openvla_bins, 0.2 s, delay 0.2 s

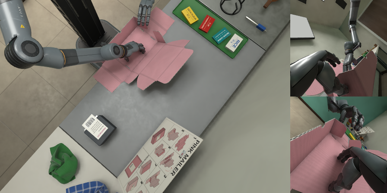R -68 -245 1034, 13 24 96, 73 -68 7, 78, tips 16 0 123, 28 94 125, 6 93 125, -17 94 121. L -17 -411 984, -13 88 45, 9 -44 89, 71, tips 16 -2 123, 27 -89 125, 6 -90 125, -16 -90 121. Base. Camera 1011, 1 -13 -99

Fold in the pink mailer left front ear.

128 128 128 128 128 128 203 128 128 128 128 128 128 128 128 128 128 128 128 109 134 127 134 134 156 178 129 127 129 128 128 128 128 128 128 128 128 128 128 128 128
